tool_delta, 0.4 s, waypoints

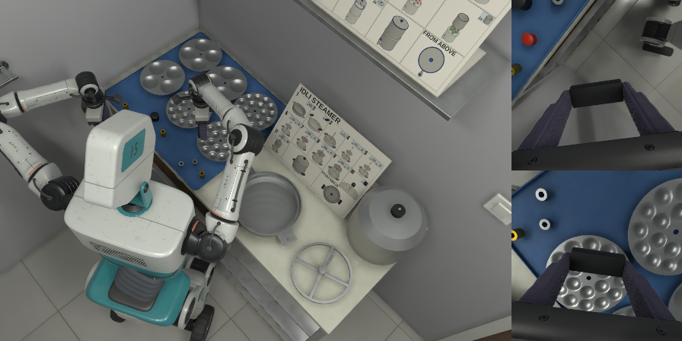R -104 1454 939, 0 100 0, -6 0 100, 75. L -458 1447 916, 0 100 0, 6 0 -100, 75. Base. Camera 2394, 5 88 46, 100 -6 0

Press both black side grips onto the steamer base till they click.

R500500500500500500490 L501500500500500500490 B500500388
